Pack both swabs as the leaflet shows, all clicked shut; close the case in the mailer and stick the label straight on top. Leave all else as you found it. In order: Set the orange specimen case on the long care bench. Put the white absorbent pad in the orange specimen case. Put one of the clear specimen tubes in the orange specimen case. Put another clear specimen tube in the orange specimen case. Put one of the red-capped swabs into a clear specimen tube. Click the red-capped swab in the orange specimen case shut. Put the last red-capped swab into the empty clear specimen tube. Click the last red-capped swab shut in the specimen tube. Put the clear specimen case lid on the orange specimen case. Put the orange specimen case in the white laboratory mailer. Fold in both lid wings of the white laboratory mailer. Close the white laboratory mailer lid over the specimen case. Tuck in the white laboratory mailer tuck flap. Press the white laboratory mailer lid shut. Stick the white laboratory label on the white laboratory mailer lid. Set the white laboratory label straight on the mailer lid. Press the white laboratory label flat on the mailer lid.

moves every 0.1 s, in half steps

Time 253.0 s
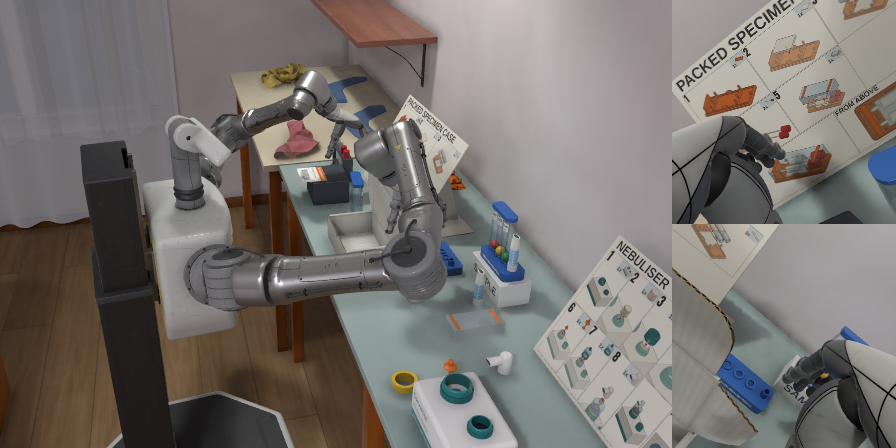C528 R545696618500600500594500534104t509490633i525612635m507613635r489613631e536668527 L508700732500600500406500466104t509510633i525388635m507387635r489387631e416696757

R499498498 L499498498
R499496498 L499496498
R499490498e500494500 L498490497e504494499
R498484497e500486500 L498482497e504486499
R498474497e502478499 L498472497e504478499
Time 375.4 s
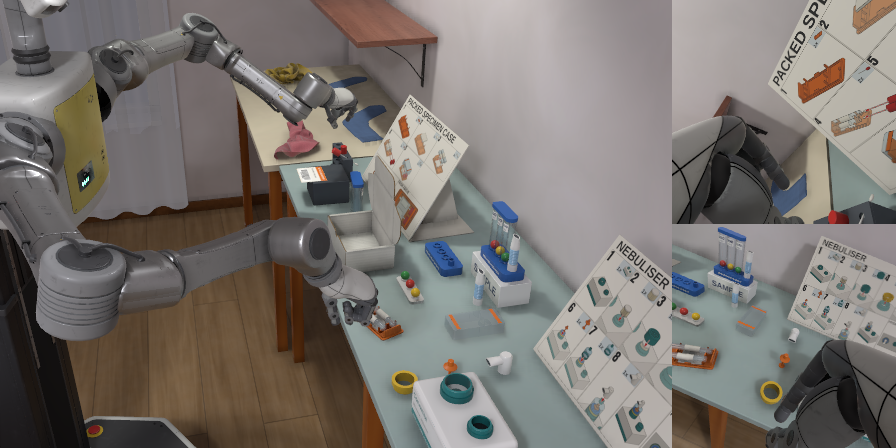C528 R504686510482596522597513520001t516538634i517563636m507547581r489544572e420621436 L503683751493584553422528445017t515473634i516426635m507453581r489456571e404614723

L490520510496470481500
L490520510496470481500
L487520509495470479500
L489520508495470479500e517520490
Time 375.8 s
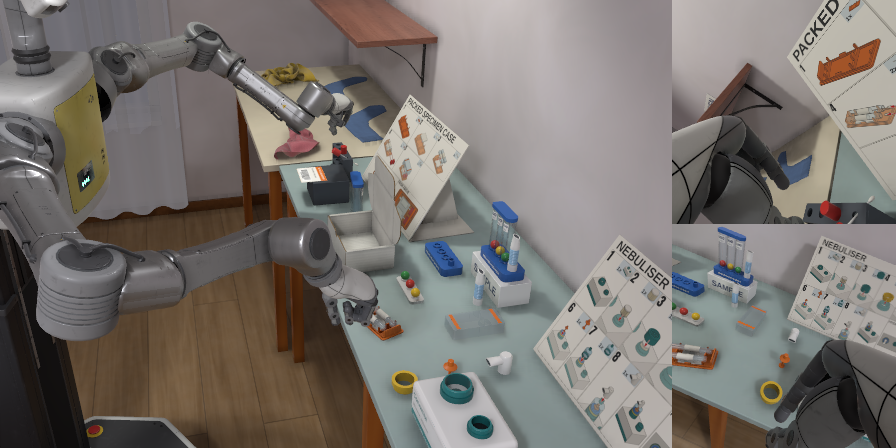C528 R504686510482596522597513520001t516538634i517563636m507547581r489544572e420621436 L501688754494588548443537426017t515473634i516426635m507453581r489456571e406619722

L487520509496470481500e522522489
L489520508496470481500
L488520511496470481500
L490518510496470481500
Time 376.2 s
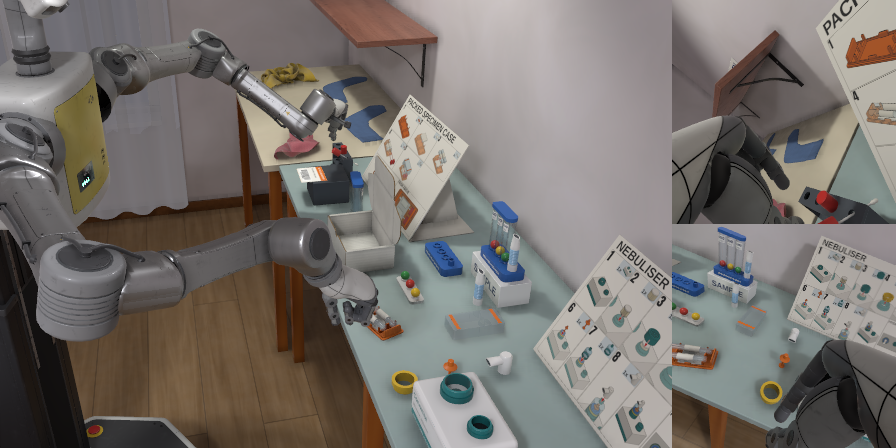C528 R504686510482596522597513520001t516538634i517563636m507547581r489544572e420621436 L499693756497590544466540415017t515473634i516426635m507453581r489456571e408624721

L489518508496472481500
L489514505497478485500
L492510503497484490500
L494504502500490493500
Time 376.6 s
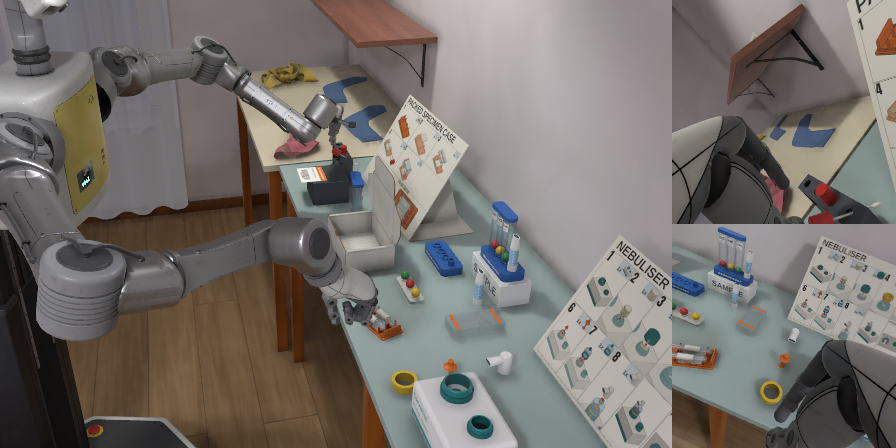C528 R504686510482596522597513520001t516538634i517563636m507547581r489544572e420621436 L498696757500591541483541410017t515473634i516426635m507453581r489456571e410628719

hold
hold
L499496498
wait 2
L497504500
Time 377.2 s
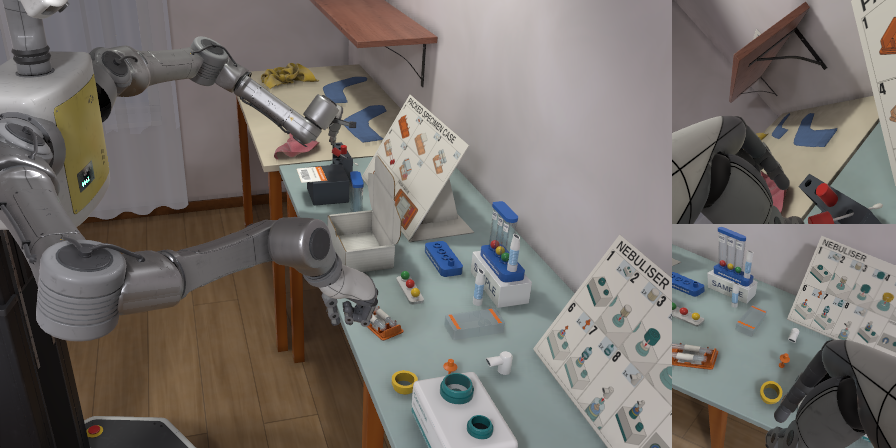C528 R504686510482596522597513520001t516538634i517563636m507547581r489544572e420621436 L498697757500591542484541410017t515473634i516426635m507453581r489456571e410628719

L498510501
L498522504500502500500
L499530506
L499532508500502500500
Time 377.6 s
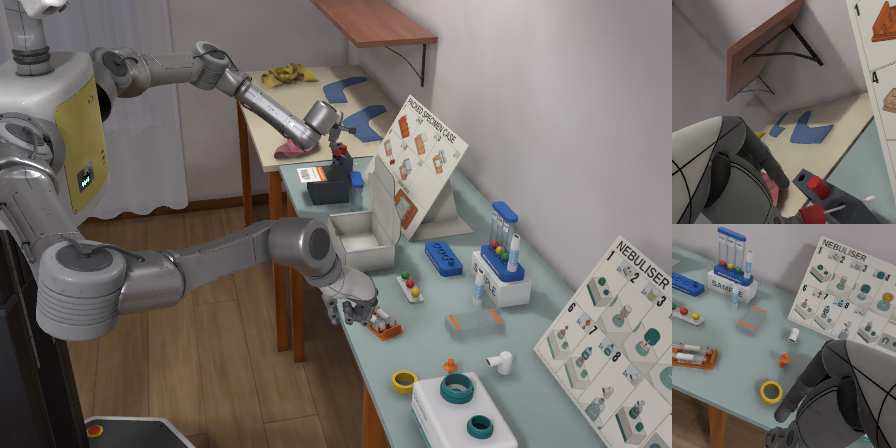C528 R504686510482596522597513520001t516538634i517563636m507547581r489544572e420621436 L498702758501591542483541410017t515473634i516426635m507453581r489456571e410631718

L499530508
L497526507
L496522505
L498516504
